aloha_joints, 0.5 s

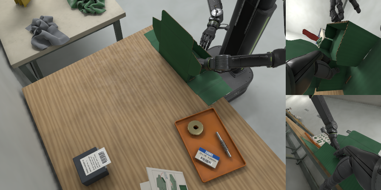R joints -11 18 -60 109 -76 -28 78, 319 87 815, 58 38 -72, 60 40 69, 81, tips 12 -11 103, 18 89 104, 3 90 105, -10 88 103, -24 88 86. L joints 37 56 -64 99 93 -32 -80, 489 174 824, 44 -10 -89, 1 99 -11, 0, tips 20 -38 103, 17 -46 105, 4 -41 104, -10 -37 100, -23 -47 91. Torso joints 754. Base. Camera 1035 694 1872, -21 -45 -87, -85 52 -6
[0.643, 0.974, -1.116, 1.724, 1.624, -0.563, -1.395, 0.00, 0.020, -0.038, 0.103, 0.017, -0.046, 0.105, 0.004, -0.041, 0.104, -0.010, -0.037, 0.100, -0.023, -0.047, 0.091, -0.194, 0.322, -1.039, 1.897, -1.334, -0.495, 1.370, 1.00, 0.012, -0.011, 0.103, 0.018, 0.089, 0.104, 0.003, 0.090, 0.105, -0.010, 0.088, 0.103, -0.024, 0.088, 0.086, 0.754, 0.000, 0.000, 0.000]

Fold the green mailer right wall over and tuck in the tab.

[0.636, 0.967, -1.115, 1.711, 1.631, -0.559, -1.410, 0.00, 0.018, -0.069, 0.083, 0.016, -0.022, 0.092, 0.004, -0.033, 0.099, -0.009, -0.034, 0.098, -0.022, -0.047, 0.091, -0.211, 0.447, -1.066, 1.884, -1.626, -0.454, 1.750, 0.91, 0.012, 0.000, 0.106, 0.018, 0.084, 0.105, 0.003, 0.086, 0.105, -0.011, 0.084, 0.102, -0.024, 0.084, 0.088, 0.754, 0.000, 0.000, 0.000]
